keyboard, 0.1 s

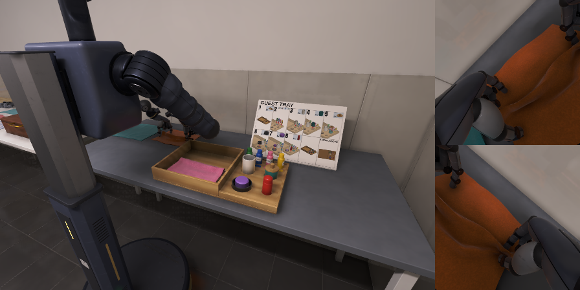R -189 516 1174, -8 100 2, 30 0 96, 2, tips 15 35 124, 16 59 125, 6 43 73, -9 40 65, -22 40 58. L -352 515 1263, 4 99 -11, -66 -5 -75, 47, tips 15 -5 125, 15 -89 125, 6 -43 74, -9 -40 66, -21 -39 60. Base. Camera 534, -1 43 90, 100 2 0

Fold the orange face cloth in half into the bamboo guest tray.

R> x1 L> a1 s2 x1
